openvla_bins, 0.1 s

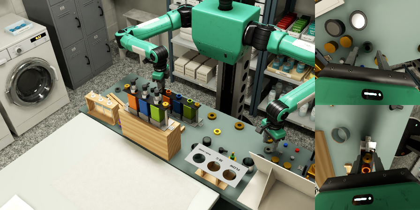R 23 -91 1685, 7 76 65, 40 -62 68, 31. L 514 181 1450, 7 76 65, -35 -59 73, 52. Base. Camera 1162, -7 -76 -65

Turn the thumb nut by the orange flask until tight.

128 129 127 124 97 102 73 128 128 128 128 128 128 121 128 128 128
